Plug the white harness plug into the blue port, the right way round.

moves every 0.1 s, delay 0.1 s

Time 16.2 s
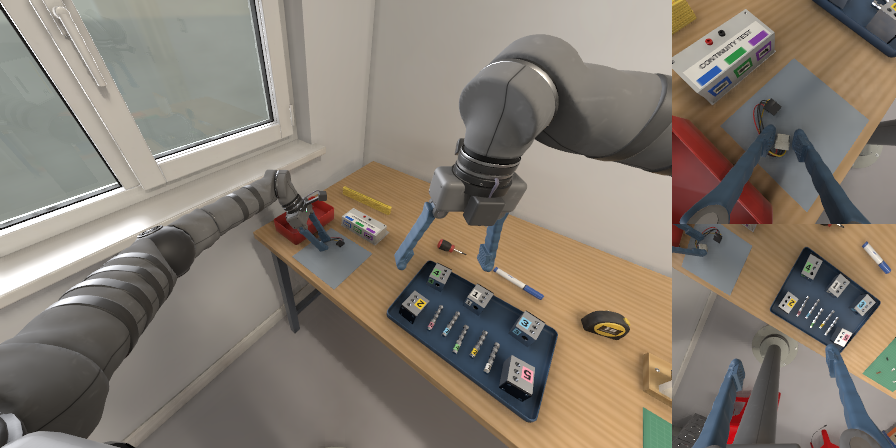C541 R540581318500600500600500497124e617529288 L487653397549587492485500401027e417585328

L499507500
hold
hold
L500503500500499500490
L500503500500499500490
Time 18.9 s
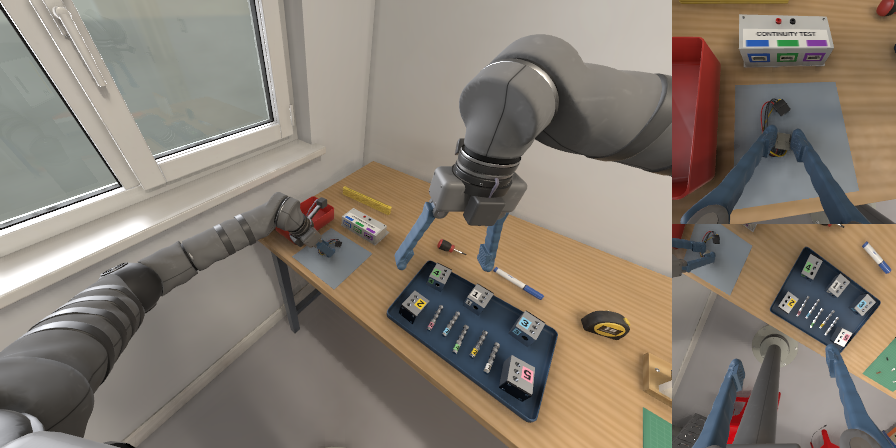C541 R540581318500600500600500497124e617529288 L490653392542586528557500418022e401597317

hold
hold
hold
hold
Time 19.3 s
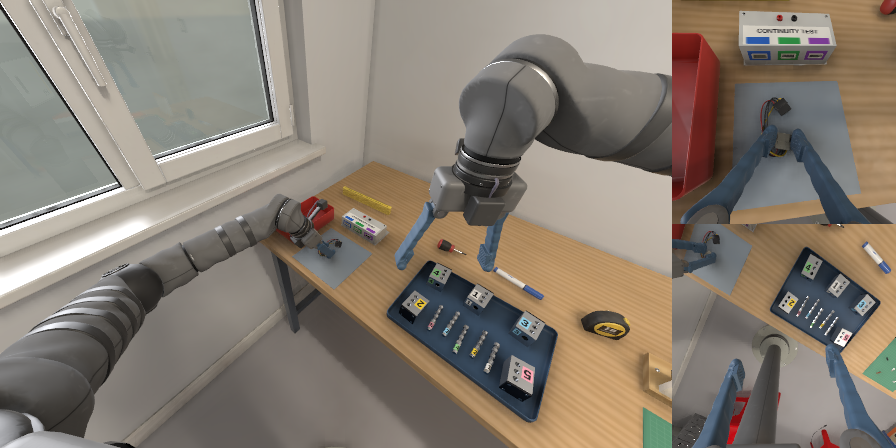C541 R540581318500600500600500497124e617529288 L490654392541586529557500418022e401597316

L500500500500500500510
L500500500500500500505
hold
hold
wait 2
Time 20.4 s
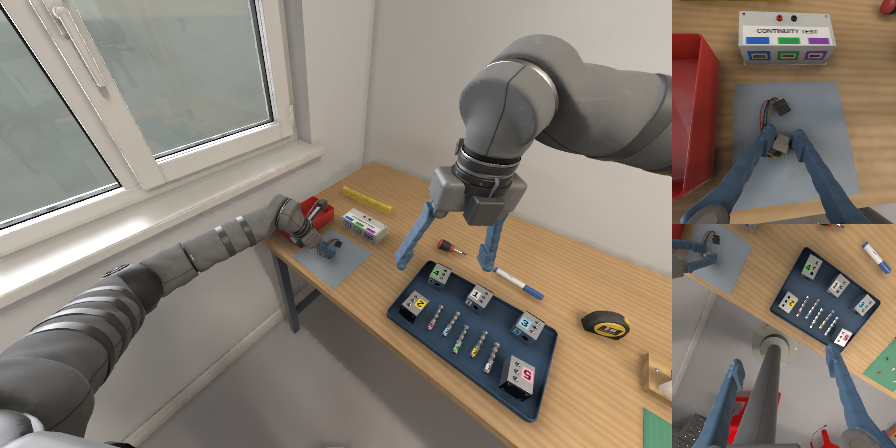C541 R540581318500600500600500497124e617529288 L490654392543586529557499417027e400598315

L498492498513506478500
L497490498516507473500
L497491498517508471500e480534455
L495492499517507472500
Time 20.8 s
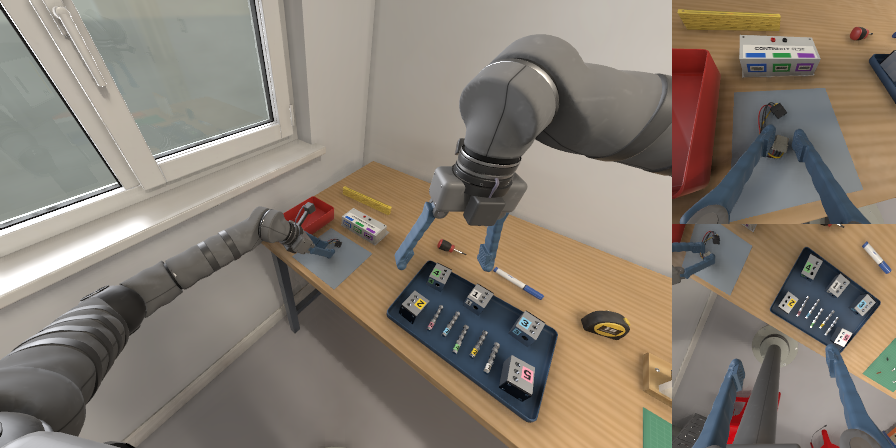C541 R540581318500600500600500497124e617529288 L489651391565567536550498413027e391607303

L495494500515505476500
L495496501511503482500
L497497501507502488500
L499498500504501493500
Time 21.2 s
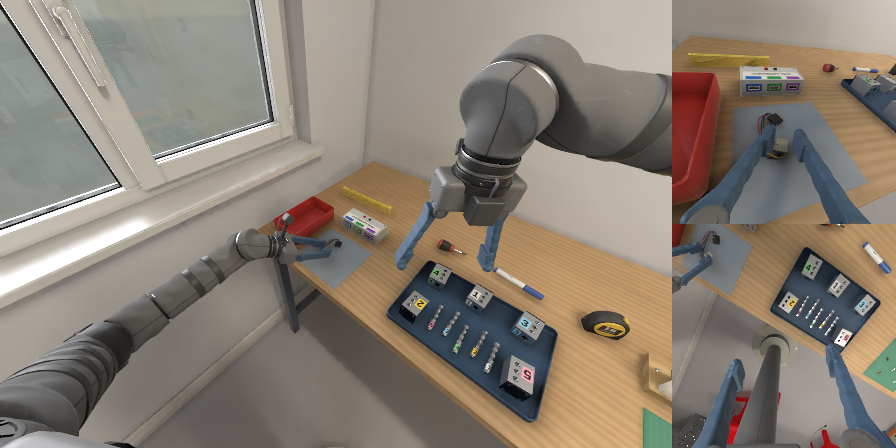C541 R540581318500600500600500497124e617529288 L488649391581542540544499410027e391615294

hold
hold
hold
hold
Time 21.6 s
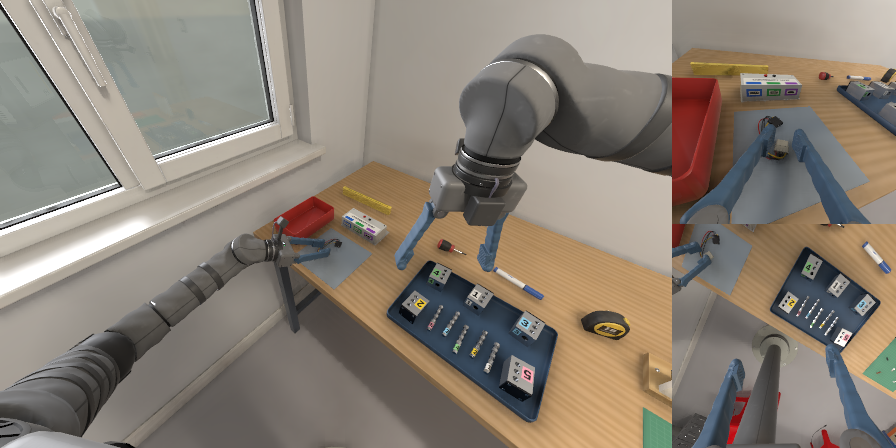C541 R540581318500600500600500497124e617529288 L488649391583538540543500410027e392616293

hold
L499507500500503500500
L498512499500506500500
L498513500500506500500
L499510500
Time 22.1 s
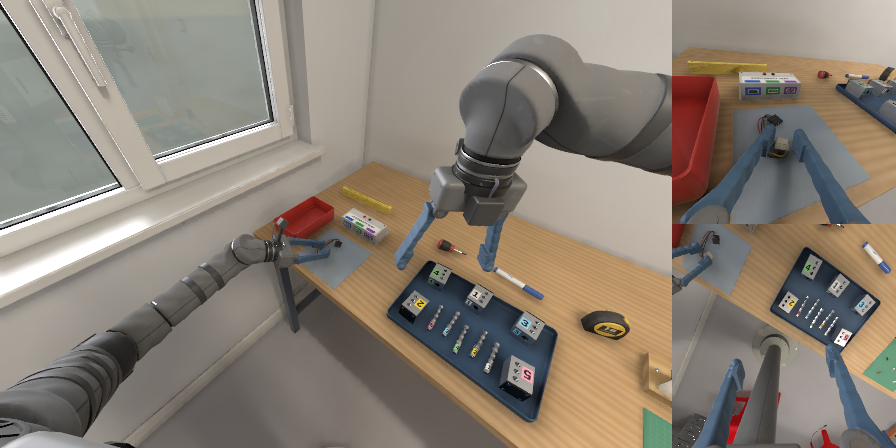C541 R540581318500600500600500497124e617529288 L487651391585538537540500408027e393617294

hold
L500504500500500500500
L500504500
hold
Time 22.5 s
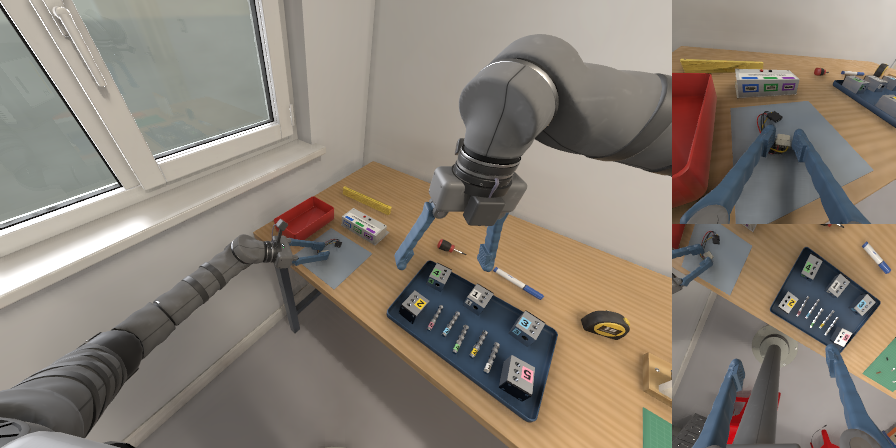C541 R540581318500600500600500497124e617529288 L487652391586537535538500408027e394617294

hold
L500504500499500500487
hold
hold
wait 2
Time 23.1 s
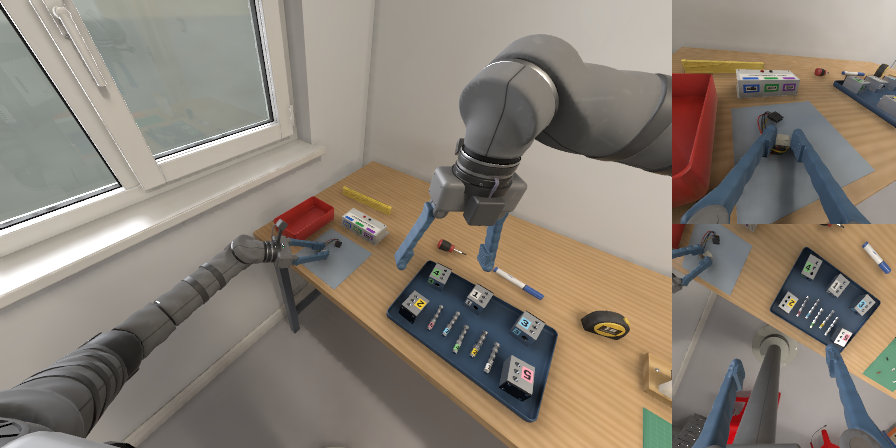C541 R540581318500600500600500497124e617529288 L487652391586537536538501408022e394617294

L500504498499500500491
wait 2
L501496498
L501489500499498500500
L503484512500489499500
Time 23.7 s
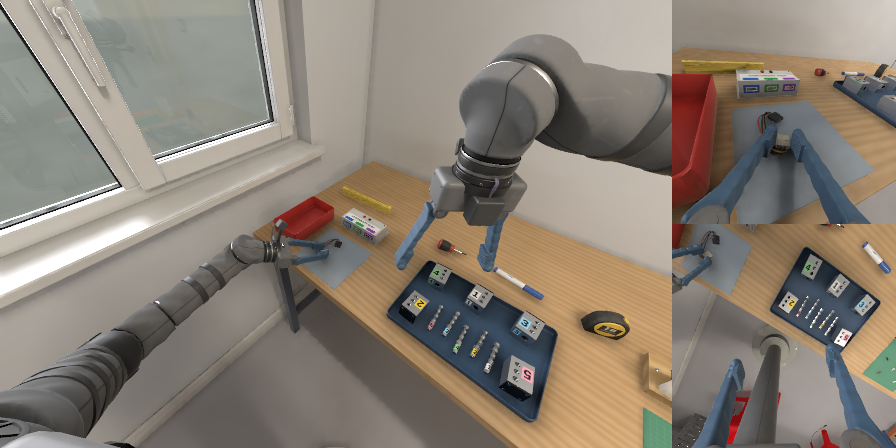C541 R540581318500600500600500497124e617529288 L487651391586537536539500408022e393617294

L505483527502478498500
L507487534504472496500
L508491535505471495500e523521490
L509494534505472495500e546536483
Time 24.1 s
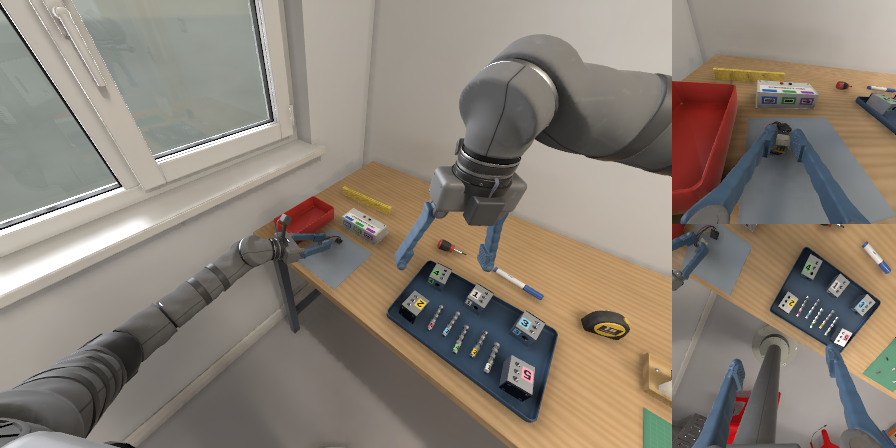C541 R540581318500600500600500497124e617529288 L489647400574534558562501421022e396619292

L512497538505474495500e568542483
L516501539503478496500
L522504534502489498500
L526504525501500499500
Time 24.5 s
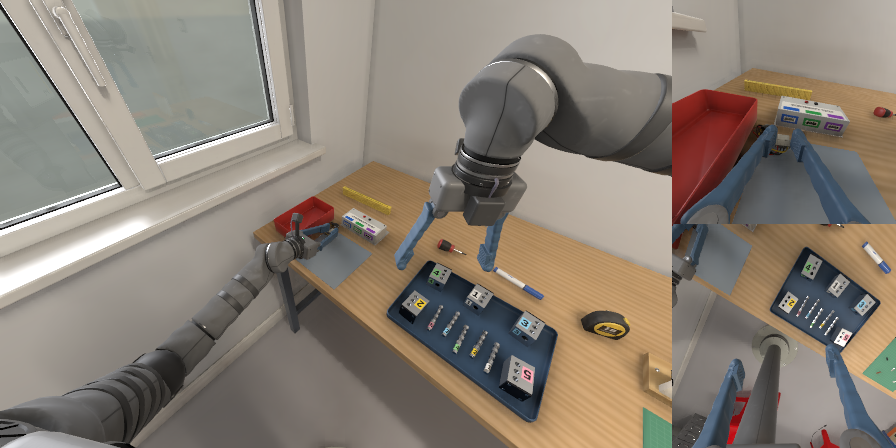C541 R540581318500600500600500497124e617529288 L495646413560528575578500438022e416629290

L525503516501507500500
L518502509500509500500
L510502505
L504501504
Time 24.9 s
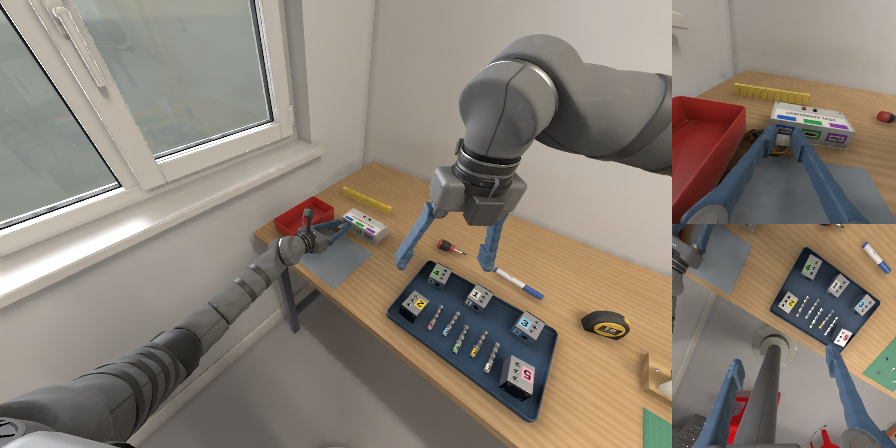C541 R540581318500600500600500497124e617529288 L502647417565527571573501432022e417623300

hold
hold
hold
hold
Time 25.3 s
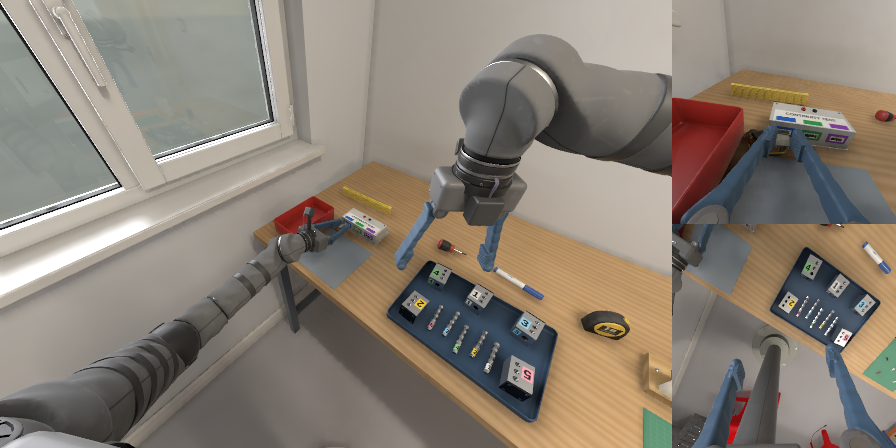C541 R540581318500600500600500497124e617529288 L503647418566527570573500432022e416622301

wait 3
L502500501500501500500
L503500501500502500500
L503500503
L503500503
L503500504
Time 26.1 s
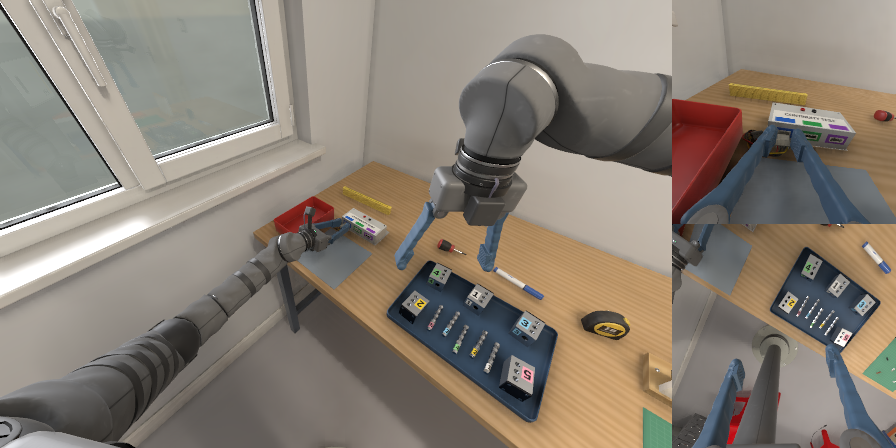C541 R540581318500600500600500497124e617529288 L503647418567527569572500430022e416621302

L504499504501500501500
L504500504502500502500
L504500503502500503500
L503500503499500500500
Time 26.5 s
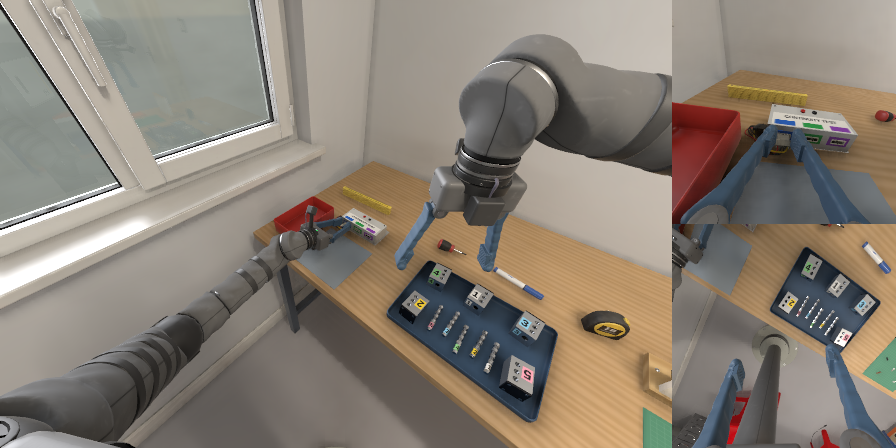C541 R540581317500600500600500497124e617529288 L504647419567527569572502430022e418620303

L503500504497500496500
L504500505499500497500
L504501504502500501500
L505501505502500502500
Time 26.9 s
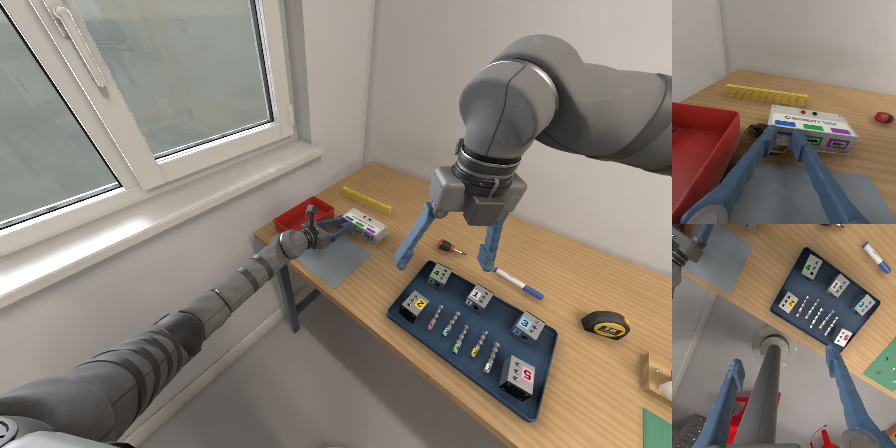C541 R540581317500600500600500497124e617529288 L505647420567527569571500430022e418620304

L505501506
L504501505499500500500
L504501504
L502501502
